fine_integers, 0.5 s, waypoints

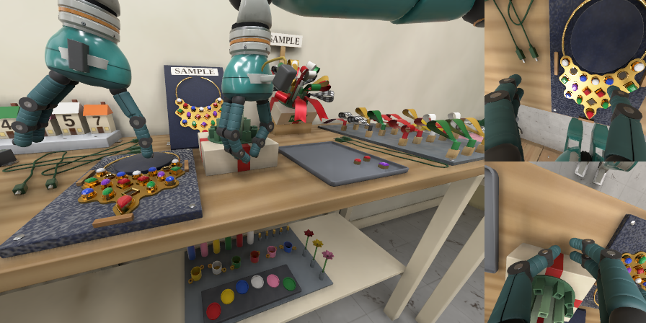R 472 -117 909, 0 0 -100, -39 92 0, 13, tips 0 -16 146, 12 14 147, -12 14 147. L 507 125 935, 0 25 -97, 2 -97 -25, 126, tips 0 75 145, 12 -74 147, -12 -74 147. Base. Head -16 23. Camera 193 -26 1011, 89 -26 -38, -28 -96 0
47246,-11732,90946,-6238,30755,63,1290,0,-1568,14562,1152,1436,14675,-1151,1428,14659,50724,12507,93474,-28848,-347,-16,12610,0,7510,14536,1151,-7407,14654,-1151,-7407,14654,0,0,0,-2809,3932

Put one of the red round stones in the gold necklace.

47152,-30765,90579,-12570,28748,26,1326,0,-1637,14559,1152,1449,14671,-1152,1441,14655,50721,12517,93221,-28861,-331,-29,12610,0,7512,14532,1151,-7409,14653,-1151,-7409,14653,9,-5,-4,-2806,3932
